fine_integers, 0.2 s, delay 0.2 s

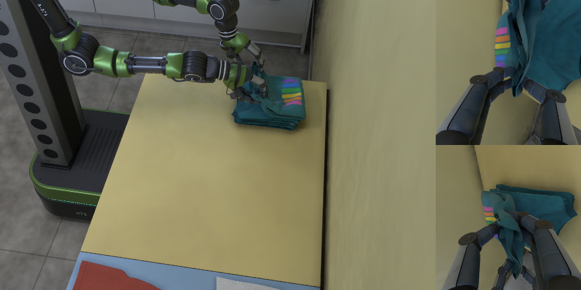R 724 -171 872, 63 14 -77, -77 -6 -64, 0, tips 0 -10 144, 12 5 145, -12 4 146. L 716 -54 888, 78 -17 -61, -62 -2 -78, 0, tips 0 19 143, 12 2 145, -12 5 144. Base. Camera 777 -1295 1994, -10 63 -77, 99 16 0
72427,-17065,87173,-18807,16809,-5404,0,0,-1029,14356,1152,462,14470,-1152,370,14623,71587,-5437,88836,-16733,17783,-9925,0,0,1946,14270,1152,247,14464,-1152,522,14403,0,0,0

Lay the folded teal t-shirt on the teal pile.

70950,-17148,85287,-18638,16854,-5371,0,0,1205,13115,1151,-1117,13632,-1152,-1582,13588,70030,-5550,86725,-16907,17901,-9826,32,0,98,13454,1151,1755,13553,-1152,1938,13587,-1,-15,1
